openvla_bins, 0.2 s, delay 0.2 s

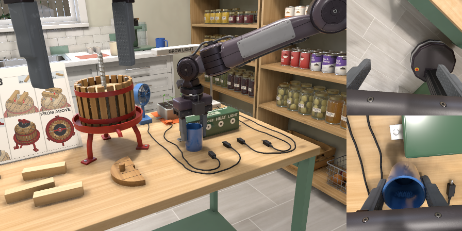R 63 58 861, 6 94 34, 90 -20 39, 57. L -91 -56 304, 5 94 34, 52 -32 79, 110. Camera 399, -5 -94 -34

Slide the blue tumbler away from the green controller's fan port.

123 129 127 127 128 129 161 128 128 128 128 128 128 255
